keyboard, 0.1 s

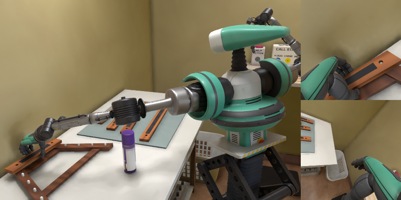R 538 318 1587, 0 100 0, -49 0 87, 96, tips 15 -12 123, 21 106 124, 4 106 125, -13 107 122, -28 104 102. L -534 652 1069, -15 97 17, 89 21 -41, 50, tips 15 -13 124, 21 -78 125, 4 -78 125, -13 -78 122, -28 -73 109. Base. Camera 698, -1 36 93, 100 3 0

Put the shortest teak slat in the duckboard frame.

L> d4 r3 s1 l1 z7 index 0 -2 0 middle 0 -1 0 ring 0 -2 0 little 0 -3 0
